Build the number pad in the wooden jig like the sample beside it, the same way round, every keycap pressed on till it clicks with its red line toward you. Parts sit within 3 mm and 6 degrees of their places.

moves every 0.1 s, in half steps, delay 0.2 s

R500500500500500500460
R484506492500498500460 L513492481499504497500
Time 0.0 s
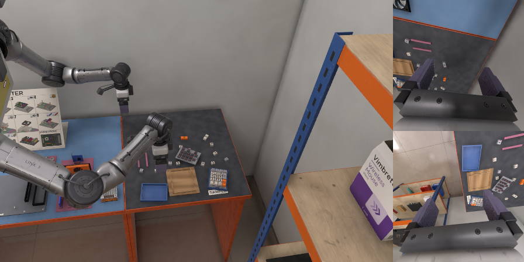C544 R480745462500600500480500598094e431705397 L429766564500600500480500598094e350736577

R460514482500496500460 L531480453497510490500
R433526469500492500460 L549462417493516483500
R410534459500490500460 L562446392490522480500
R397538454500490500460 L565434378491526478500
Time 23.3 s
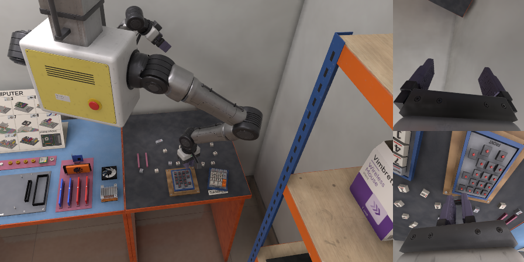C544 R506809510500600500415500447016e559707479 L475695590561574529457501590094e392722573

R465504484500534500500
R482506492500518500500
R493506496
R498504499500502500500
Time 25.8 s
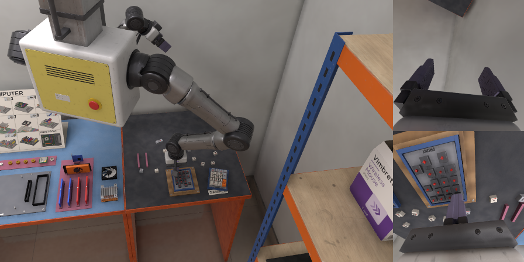C544 R495812505500600500402500481000e553717475 L475695590561574529457501590094e392722572

R502516501
R500520500
R498522499
R498522499
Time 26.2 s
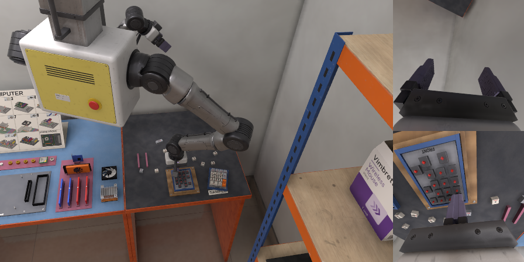C544 R495814505500600500402500481000e552718475 L475695590561574529457501590094e392722572

hold
hold
hold
R498484499
R499450504500500500525
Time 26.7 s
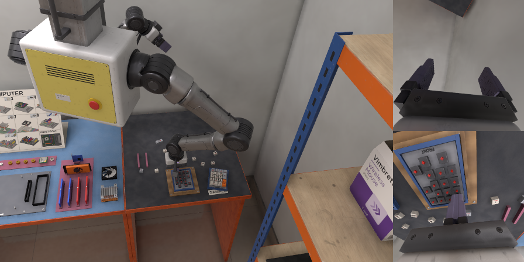C544 R495814505500600500402500481000e552718475 L475695590561574529457501590094e392722572

R499448527
R503472554
R499492584
R498498601e488518559
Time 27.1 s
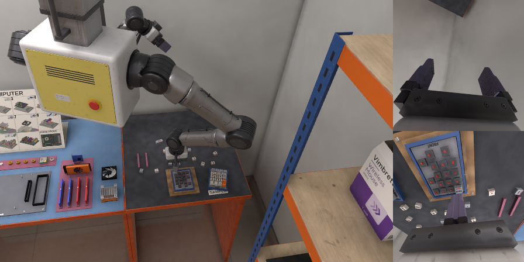C544 R495807508500600500402500481001e554715475 L475695590561574529457501590094e392722573

R501500610e484518566
R499502608e481518563
R499508589
R500516568
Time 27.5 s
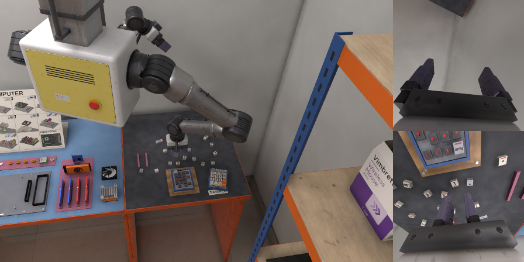C544 R495806529500600500402500481025e552718486 L475695590561574529457501590094e392722573

R501518540
R499514521
R500508506
hold
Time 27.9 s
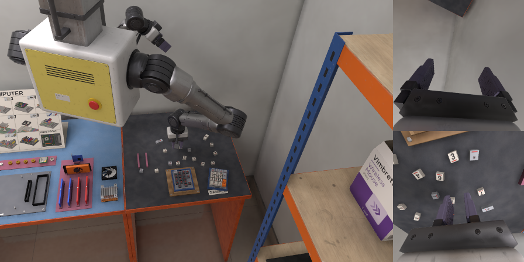C544 R495809542500600500402500481025e548722494 L475695590561574529457501590094e392722572

hold
R500500500
R504502501
R525510506
R551518513
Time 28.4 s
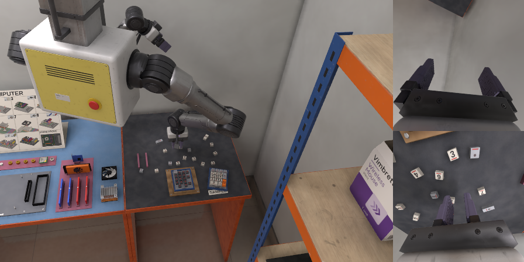C544 R495810542500600500402500481025e547722495 L475695590561574529457501590094e392722572

R568524517500502500500
R571526520
R552520515
R528510510
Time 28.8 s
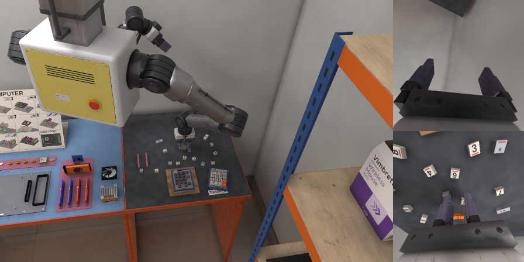C544 R505814545500600500402500482025e549720495 L475695590561574529457501590094e392722572

R509504503
hold
hold
hold
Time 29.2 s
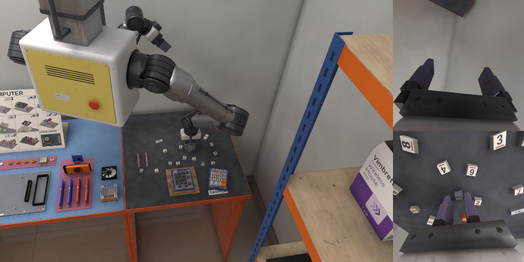C544 R511816547500600500402500482025e550719495 L475695590561574529457501590094e392722572

R500514500500498500500
R500526500
R498526499
R498514499500500500487
hold
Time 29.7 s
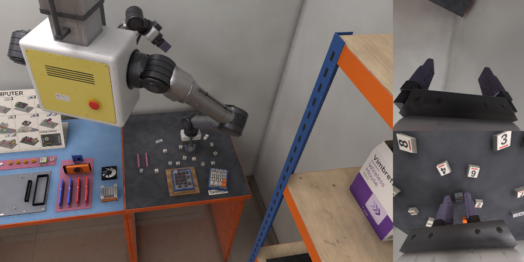C544 R511819546500600500402500481025e548721496 L475695590561574529457501590094e392722572

hold
hold
hold
hold
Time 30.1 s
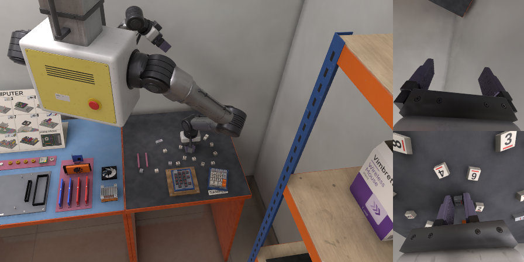C544 R511820546500600500402500481016e548722496 L475695590561574529457501590094e392722572

hold
R500496500500500500495
R500490500
R500478500
R499466497500496500500
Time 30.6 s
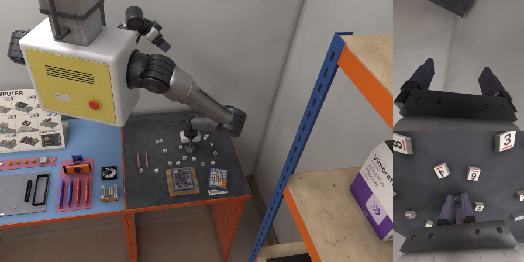C544 R511819546500600500402500481016e548721495 L475695590561574529457501590094e392722572

R495456484500480500500
R491452463500460500500e532462488
R486468442500438500500e530464487
R481488430500424500500
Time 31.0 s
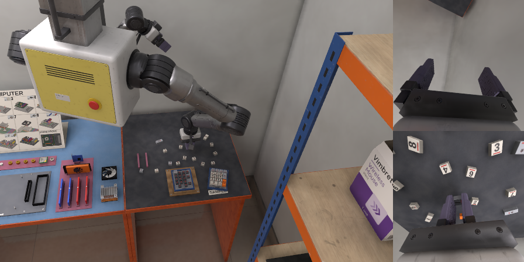C544 R510811543500600500405500467016e553716493 L475695590561574529457501590094e392722572

R478500427500418500500
R479500425498418499500
R479500425498418499500
R479500425500418500500
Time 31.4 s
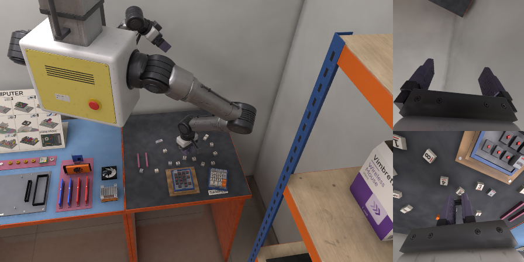C544 R506809530500600501432501426016e556712491 L475695590561574529457501590094e392722572

R479502425499418502500
R480500428499420502500
R485500440500434500500
R488500454500450500500
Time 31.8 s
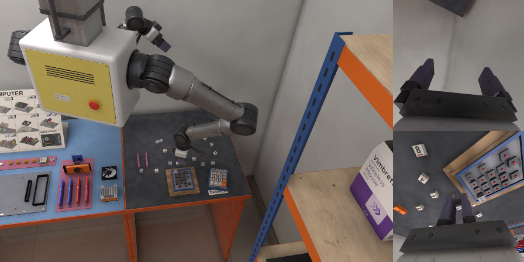C544 R502809515500600500485500401016e558710488 L475695590561574529457501590094e392722572

R491504471500468500500
R494506485500482500500
R497506495
hold
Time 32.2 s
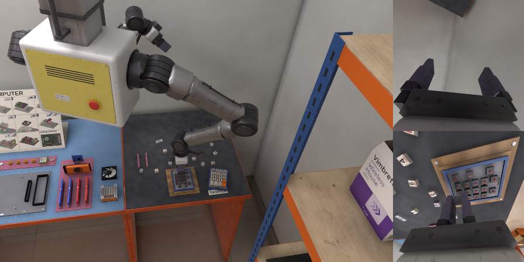C544 R499810506500600500519500402016e558710486 L475695590561574529457501590094e392722572

hold
hold
R500510500
R502518501e494508511
R500518500
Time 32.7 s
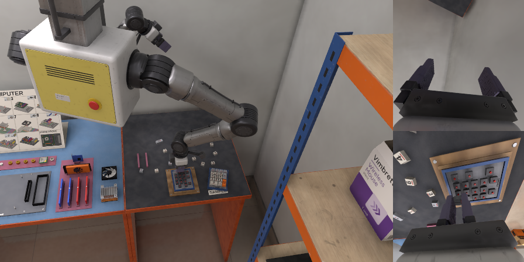C544 R499810506500600500519500402016e558710486 L475695590561574529457501590094e392722572

R502510501
R501506498
R500504500500500500510
R497502501500500500506
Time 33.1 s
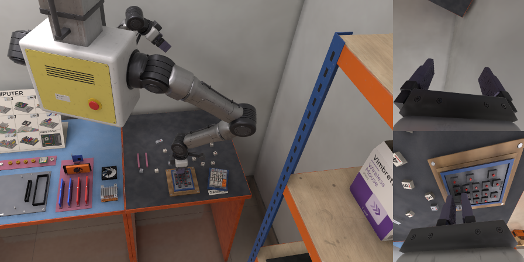C544 R500813506500600500519500402016e557711488 L475695590561574529457501590094e392722573

hold
hold
hold
hold
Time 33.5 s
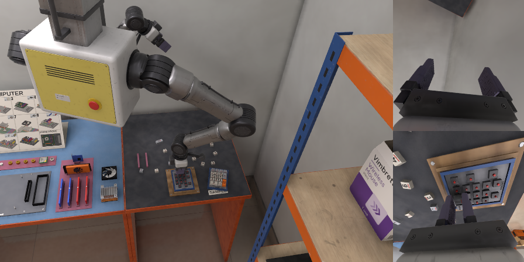C544 R499814506500600500519500402026e556712488 L475695590561574529457501590094e392722573

hold
R500494500
R502490501500500500479
R502492501
hold
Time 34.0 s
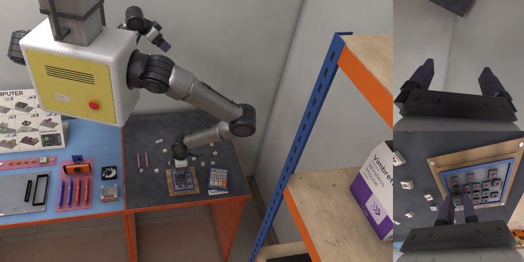C544 R499813506500600500519500402018e557711488 L475695590561574529457501590094e392722572

hold
hold
R500508500
R500516500
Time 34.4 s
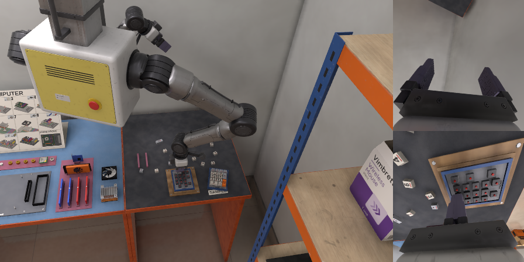C544 R500812506500600500519500402000e557711488 L475695590561574529457501590094e392722572

R498520499
R498522499
R498522499
hold
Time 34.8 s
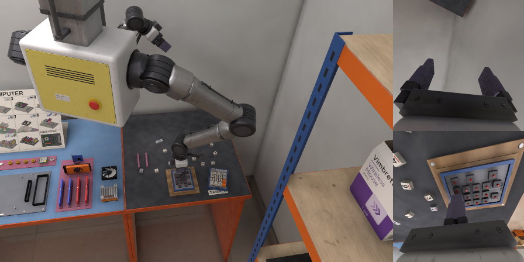C544 R500814506500600500519500402000e556712488 L475695590561574529457501590094e392722572

hold
hold
R498500499
R497482503501500498525
